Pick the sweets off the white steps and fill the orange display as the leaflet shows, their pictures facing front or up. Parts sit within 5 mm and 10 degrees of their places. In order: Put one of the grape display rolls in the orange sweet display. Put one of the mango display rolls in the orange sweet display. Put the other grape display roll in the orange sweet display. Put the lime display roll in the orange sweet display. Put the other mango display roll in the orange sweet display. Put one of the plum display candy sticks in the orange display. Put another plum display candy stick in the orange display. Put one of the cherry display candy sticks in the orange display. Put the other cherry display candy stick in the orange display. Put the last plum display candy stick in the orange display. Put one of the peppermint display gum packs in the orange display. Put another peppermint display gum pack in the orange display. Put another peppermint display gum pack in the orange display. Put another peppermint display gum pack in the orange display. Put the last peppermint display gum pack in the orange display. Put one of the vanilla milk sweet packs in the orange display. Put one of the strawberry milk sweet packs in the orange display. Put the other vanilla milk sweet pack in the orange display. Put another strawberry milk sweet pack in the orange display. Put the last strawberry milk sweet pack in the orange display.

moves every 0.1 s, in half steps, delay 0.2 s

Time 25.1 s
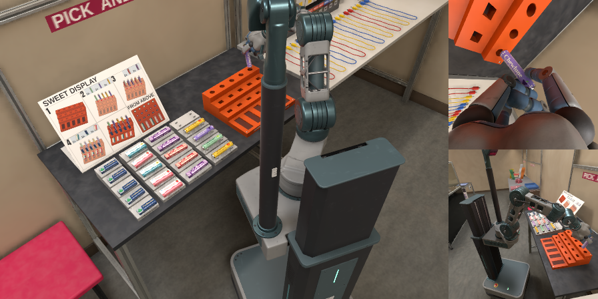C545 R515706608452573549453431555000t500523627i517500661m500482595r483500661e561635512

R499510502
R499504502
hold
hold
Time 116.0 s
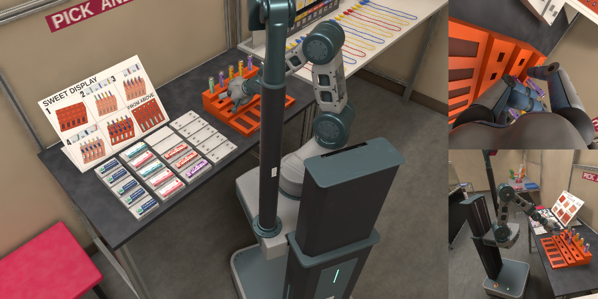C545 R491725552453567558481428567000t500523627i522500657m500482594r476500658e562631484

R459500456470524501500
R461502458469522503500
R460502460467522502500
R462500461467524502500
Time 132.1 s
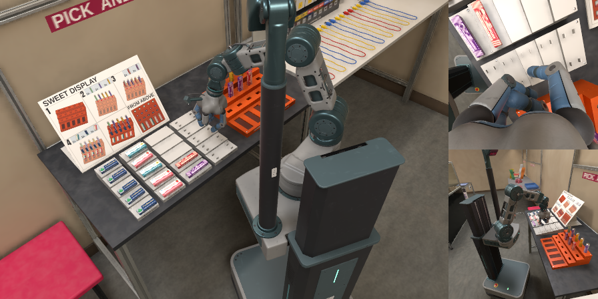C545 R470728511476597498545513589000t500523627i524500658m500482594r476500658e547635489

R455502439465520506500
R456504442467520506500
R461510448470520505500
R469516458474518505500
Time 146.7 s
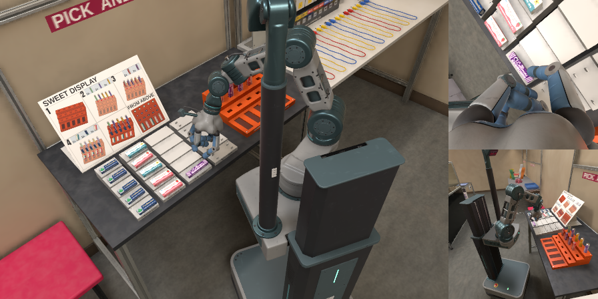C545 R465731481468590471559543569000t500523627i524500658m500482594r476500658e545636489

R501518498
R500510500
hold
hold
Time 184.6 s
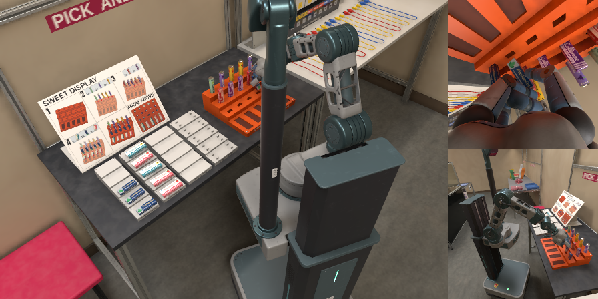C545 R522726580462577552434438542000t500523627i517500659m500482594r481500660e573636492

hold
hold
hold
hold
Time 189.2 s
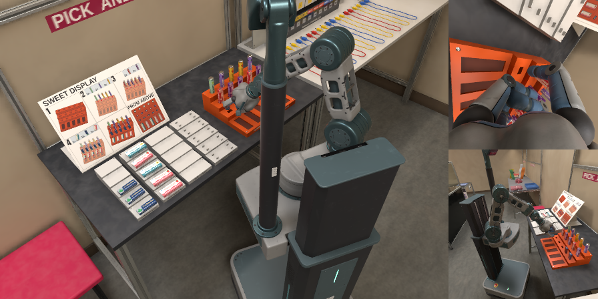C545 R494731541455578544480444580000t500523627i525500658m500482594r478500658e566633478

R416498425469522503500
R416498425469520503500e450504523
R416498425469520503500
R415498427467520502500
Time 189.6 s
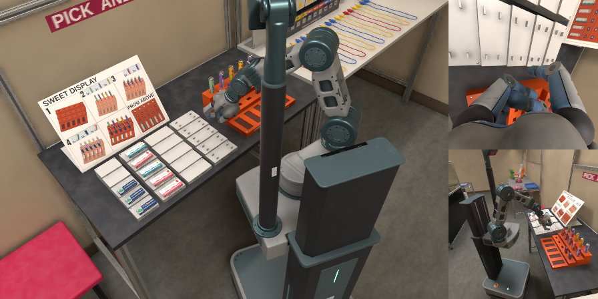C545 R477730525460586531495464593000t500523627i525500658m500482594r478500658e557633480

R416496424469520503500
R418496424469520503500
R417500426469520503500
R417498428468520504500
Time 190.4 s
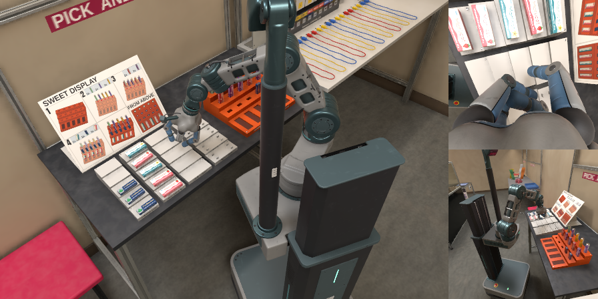C545 R442730493462592502524508597000t500523627i525500658m500482594r478500658e532639486

R416498425468522504500e435534500
R417498426466522504500
R419498427468520504500
R419500427468520504500
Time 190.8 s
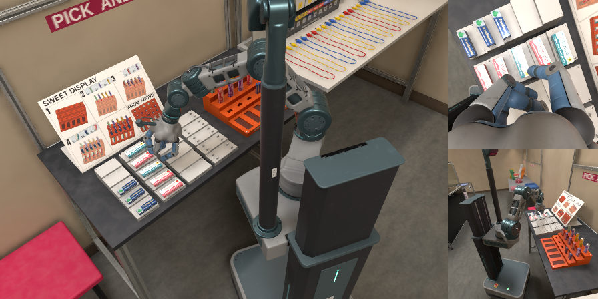C545 R425729477460591487538529588000t500523627i525500658m500482594r478500658e518644486

R426504432470518505500
R437508443474516505500
R461516467483512504500
R484524487490506503500
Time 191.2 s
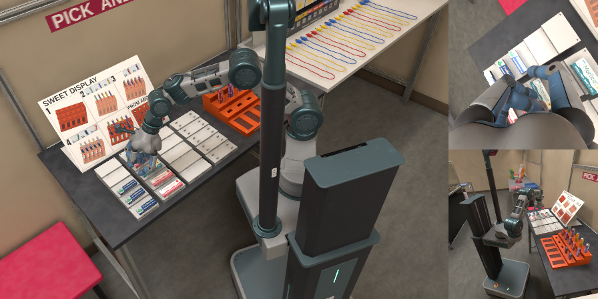C545 R408729461456586474549548573000t500523627i525500658m500482594r478500658e505651486

R496520499
R500510500
R500504500
R502502501
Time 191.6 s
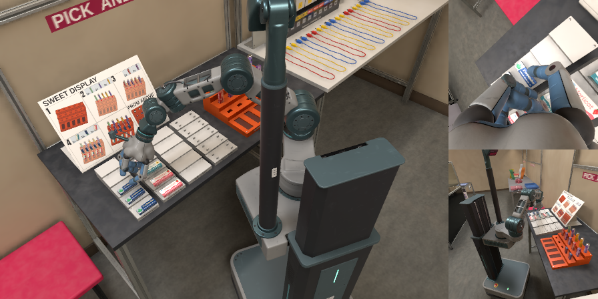C545 R403733456453583469552554566000t500523627i525500658m500482594r478500658e500654485

hold
hold
hold
R500520500
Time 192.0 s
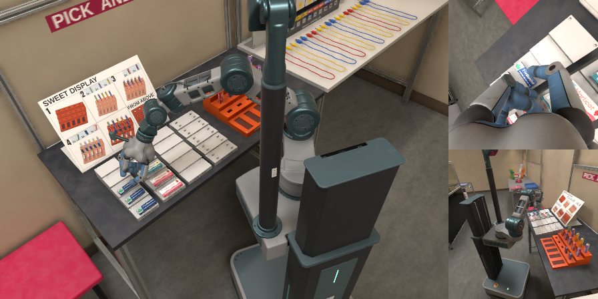C545 R403734456453583469552554566000t500523627i525500658m500482594r478500658e500654485

R499538502500502500500
R500546500
R500538500e494522498
R502522501
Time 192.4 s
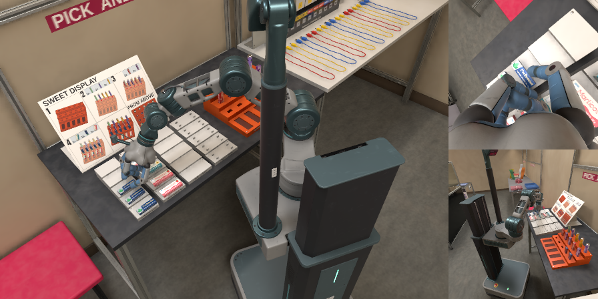C545 R403739457453583470553554566000t500523627i525500658m500482594r478500658e499655485

hold
R500500500
hold
R500500500
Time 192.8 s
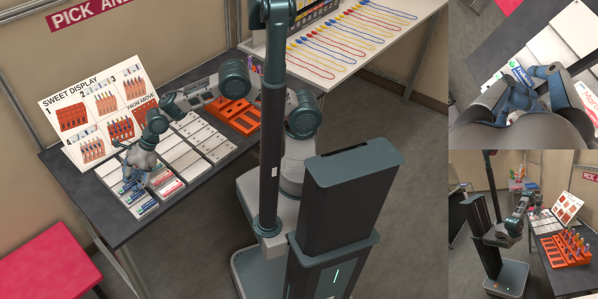C545 R403743457453583470553554566000t500523627i525500658m500482594r478500658e498658485

Ri492500500r508500500
hold
Ri492500500
Ri492500500r507500499
Ri492500500r511500497
Ri491500499r512500496
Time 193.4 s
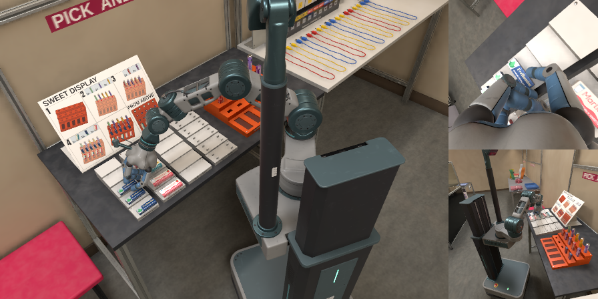C545 R403742457452583470553554565000t500523627i521500659m500482594r482500659e498658485

Ri487500496r515500494
Ri484500493r517500491
hold
hold
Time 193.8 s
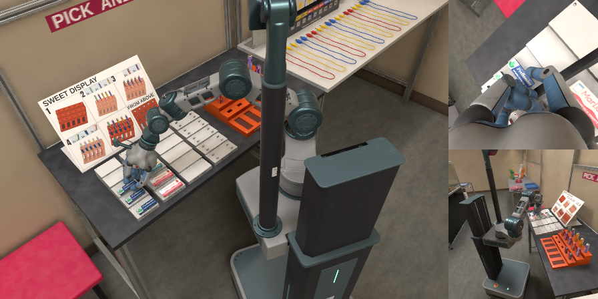C545 R403742457452582470552554565000t500523627i520500661m500482594r483500660e499658485

R501488498r517500491
R501470498
R500452500
R500450500
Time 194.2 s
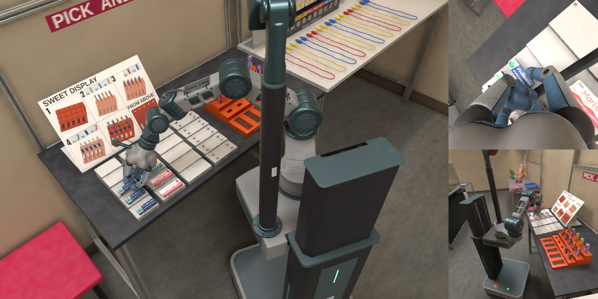C545 R403741456452583470553554566000t500523627i520500661m500482594r483500659e499658485

R500468500
R500488500
hold
hold
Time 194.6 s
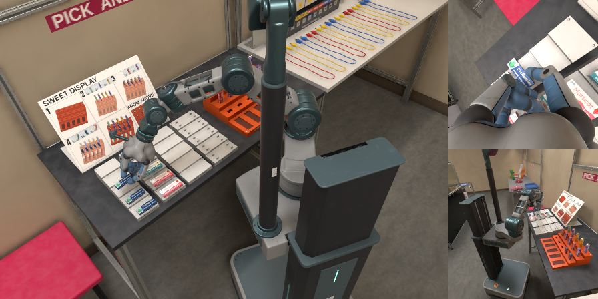C545 R403733457452583470553554566000t500523627i520500661m500482594r483500659e501654485

hold
R512496509506496500500
R523490522513492499500
R541488538522488498500
R554492549527486498500
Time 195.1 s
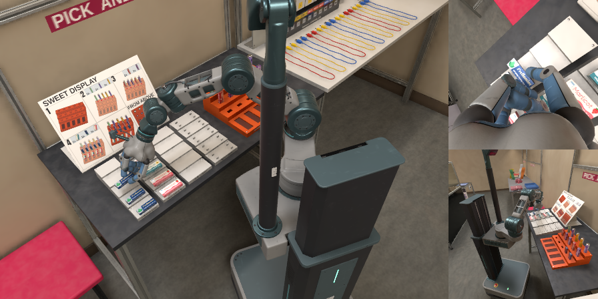C545 R404733457453583471552553567000t500523627i520500661m500482594r483500659e501653485

R564494556531484497500
R566494561534482496500
R568494562536482495500
R567492563536482495500e558478491
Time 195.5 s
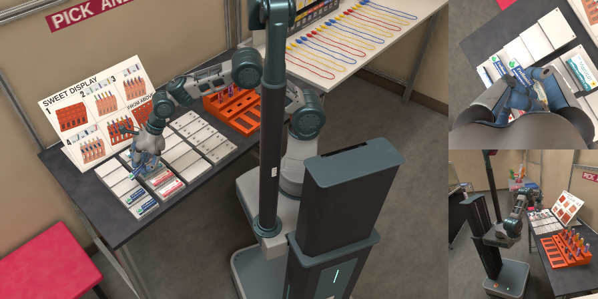C545 R414731467456588481545540580000t500523627i520500661m500482594r483500659e510648485

R570492562536482495500
R570492562536482495500
R568492562536480495500
R568492562536480497500
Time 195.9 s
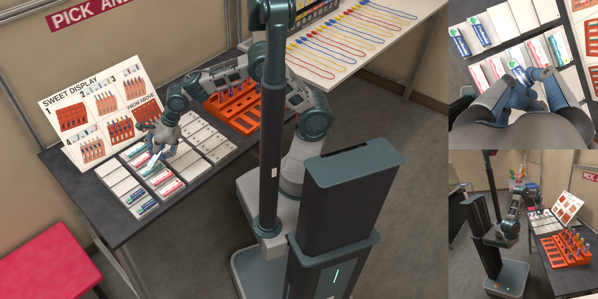C545 R428729481459591498534517592000t500523627i520500661m500482594r483500659e522643483

R568490562534482496500
R568490562536482495500
R567490563536482495500e548476498
R568490562536482495500e547474501
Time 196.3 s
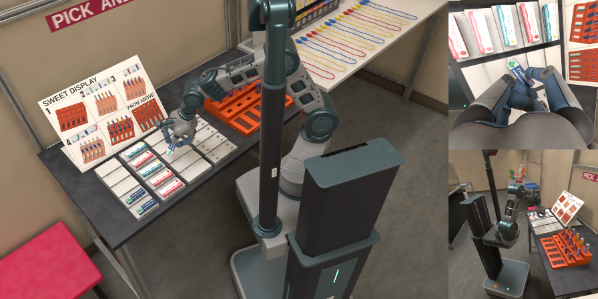C545 R443728494460590515521493598000t500523627i520500661m500482594r483500659e534638482

R567490563536482497500e549478502
R568490562536482497500e550482498
R570490562534484496500e549484500
R570490562535484494500e549488502
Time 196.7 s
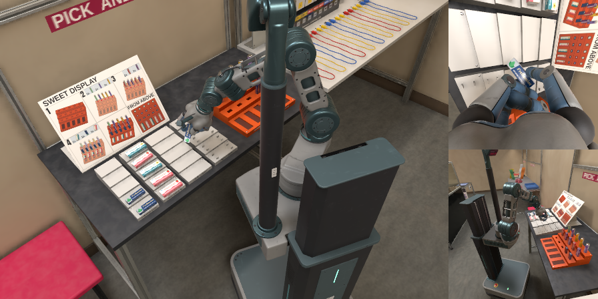C545 R456725507458585532507468594000t500523627i520500661m500482594r483500659e544633482

R569492564536482495500e548492500
R569492564536482497500e549494491
R570492562536482497500e546496488
R568494562534482496500e542498487
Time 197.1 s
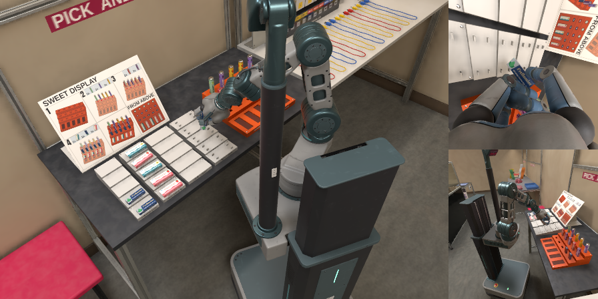C545 R471723521455576547494445583000t500523627i520500661m500482594r483500659e555630482

R568496562534482496500e538502481
R572498563536482497500e532504478
R573500561536482497500e526506483
R569502564534482496500e522508494
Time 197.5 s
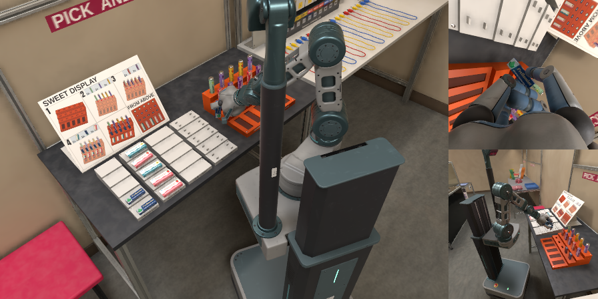C545 R485722534450564558483427566000t500523627i520500661m500482594r483500659e564630479

R569506564534480496500e517510511
R570510562533480498500e519512529
R569512564535480499500e522522554
R567512565535480499500e536544572
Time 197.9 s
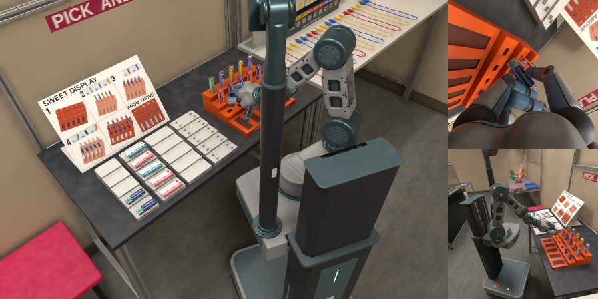C545 R499722548443550565473414543000t500523627i520500661m500482594r483500659e568631478

R564512562533482498500
R552514553528484500500
R529518535519490501500
R508526518508494501500
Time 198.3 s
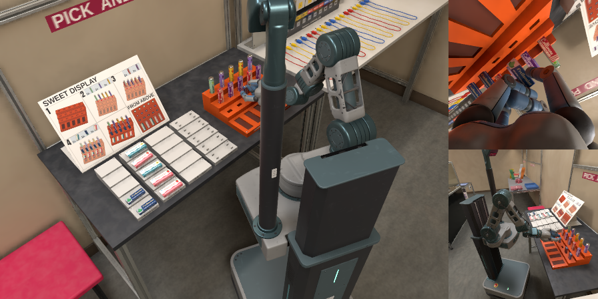C545 R513725560435536568467407518000t500523627i520500661m500482594r483500659e575639490

R495520507
R497512503
hold
hold
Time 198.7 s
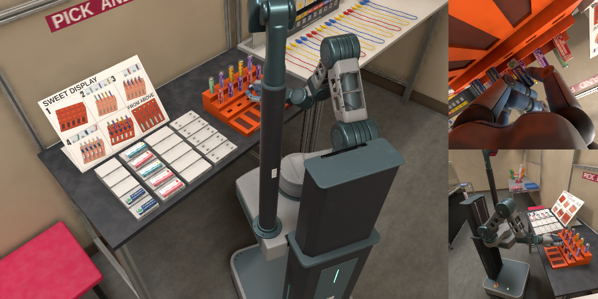C545 R516728566432530567467406508000t500523627i520500661m500482594r483500659e579648499

R497500501
hold
hold
hold
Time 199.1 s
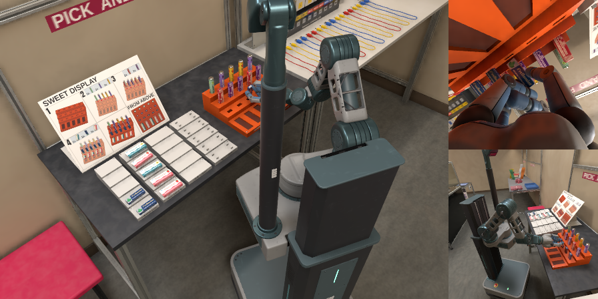C545 R516729566432530567467406508000t500523627i520500661m500482594r483500659e579648500

R501506498502498501500
R501512498503496503500
R501512498
R501508498
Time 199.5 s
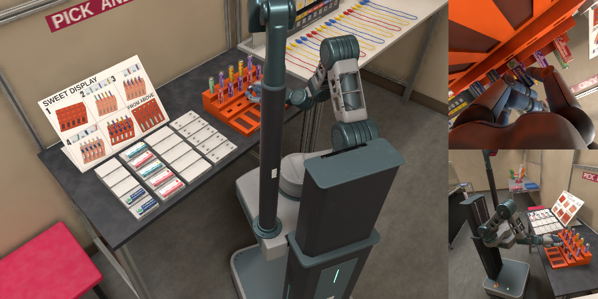C545 R516730566431529567467406507000t500523627i520500661m500482594r483500659e579649500

R500504496
R500502496
R500500496494498498500
R498500499486498497500
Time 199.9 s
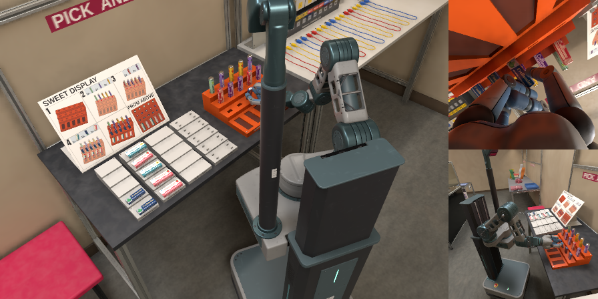C545 R516731565431528566468405506000t500523627i520500661m500482594r483500659e580652502

R497500507474496494500
R493502517467496491500
R494504521461498489500
R496506520463500490500
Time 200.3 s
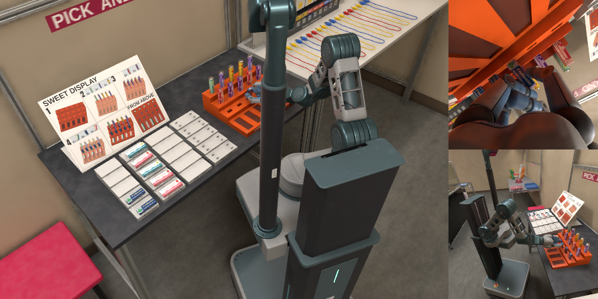C545 R516732566430538561465408517000t500523627i520500661m500482594r483500659e580648501

R499514514474500494500
R499520508
R499516502
hold
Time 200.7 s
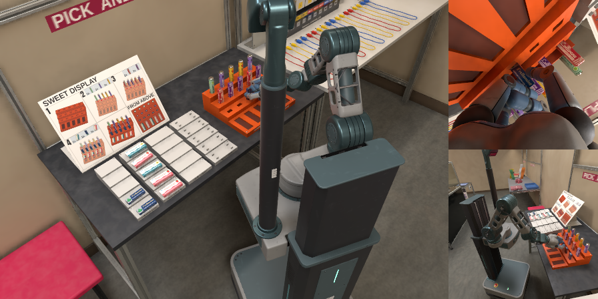C545 R515734569432553550460416536000t500523627i520500661m500482594r483500659e578642500

hold
hold
hold
Ri508500499r492500500
hold
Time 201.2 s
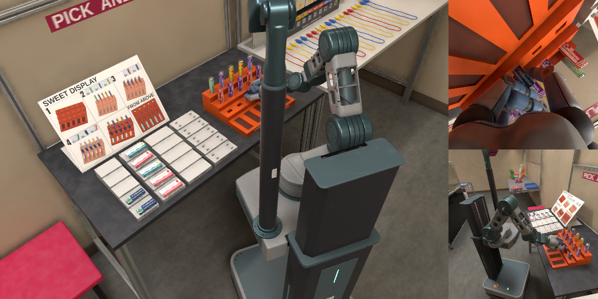C545 R515736569432553551460416536000t500523627i520500661m500482594r483500659e578643502

Ri508500499
Ri508500499r494500500
Ri500500497r499500499
Ri497500498
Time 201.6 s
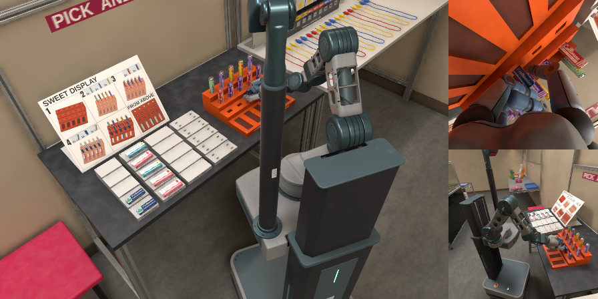C545 R515736569432553551460416536000t500523627i527500660m500482594r476500659e578643502

Ri495500498r501500499
hold
hold
R511488489498502499500
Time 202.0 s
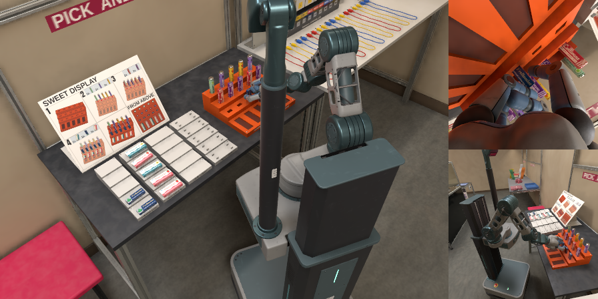C545 R515736569432553551460416536000t500523627i525500658m500482594r476500658e578643502

R517478472496504500500
R500476451487508499500
R469484436478514500500
R443492428470518499500
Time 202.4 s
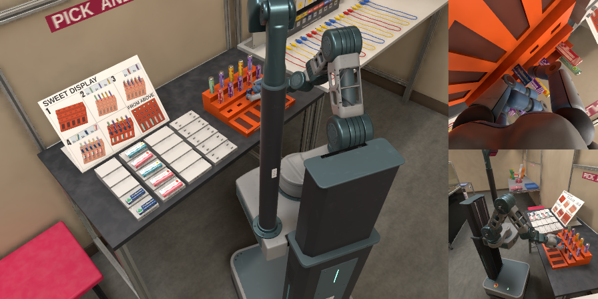C545 R517733565433555551461416539000t500523627i524500657m500482594r476500658e579641498

R432496423468522500500
R430498422468522500500e472482441
R427498424468522500500
R429496420468522500500
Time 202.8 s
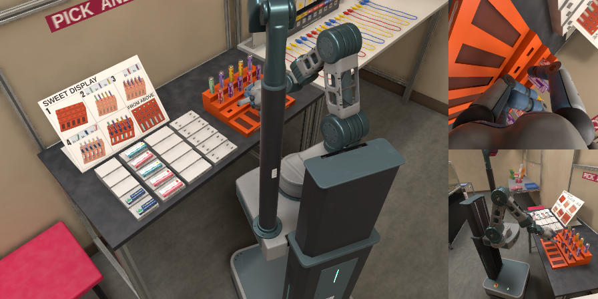C545 R506732550439564547467426559000t500523627i524500657m500482594r476500658e573633486

R425498423468522500500
R425498425468522500500
R427496424468522500500
R427498424468522500500
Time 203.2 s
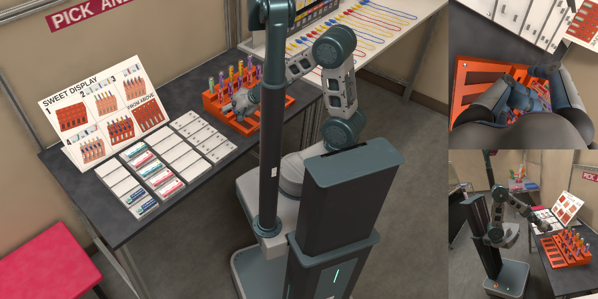C545 R492731534446574540478442579000t500523627i524500657m500482594r476500658e568631479

R427498424468522500500
R427498424468522500500e455502515
R427498424468522500500e451500519
R426500425468522500500
